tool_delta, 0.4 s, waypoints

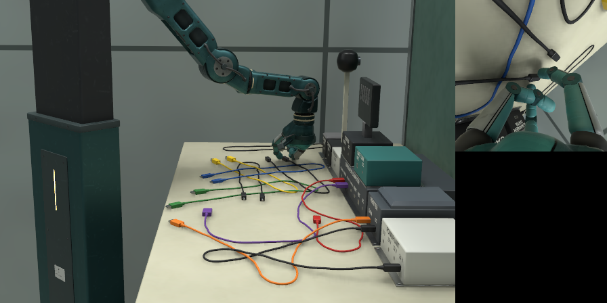R 184 466 1899, -23 77 60, -28 -64 71, 32, tips 0 29 106, 19 11 152, -19 11 153. Base. Camera 480, 0 23 97, 100 -1 0

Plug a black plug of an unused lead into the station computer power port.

R500498503500500500499t500500499i500500500m500500500 B500500500
